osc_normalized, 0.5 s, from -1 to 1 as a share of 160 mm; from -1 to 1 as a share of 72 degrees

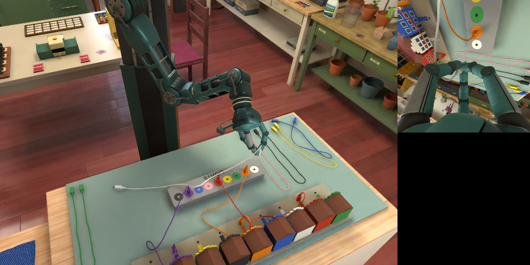R 359 434 994, 29 37 -88, -95 23 -22, 4, tips 0 -13 152, 3 2 150, -13 7 152. Base. Camera 1017 252 1708, -72 -1 -70, -2 100 0

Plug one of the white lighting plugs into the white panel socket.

[-0.029, -0.009, -0.351, 0.046, -0.056, 0.009, 1.00, 0.000, 0.000, 0.000, 0.005, 0.006, -0.004, 0.005, -0.005, -0.005, 0.000, 0.000, 0.000]
